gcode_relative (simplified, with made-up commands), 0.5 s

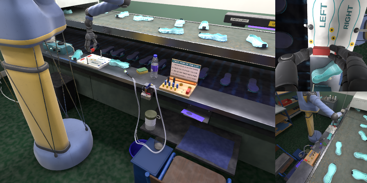R 631 -73 864, 0 1 -100, -97 24 0, 48, tips 0 -36 176, 15 36 178, -15 34 178. Base. Camera -1010 -1080 1562, 80 24 -55, 30 -95 1

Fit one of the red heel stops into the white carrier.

G91 G1 X16.4 Y42.3 Z-34.4 A0.0 B0.0 C0.0 S33.3
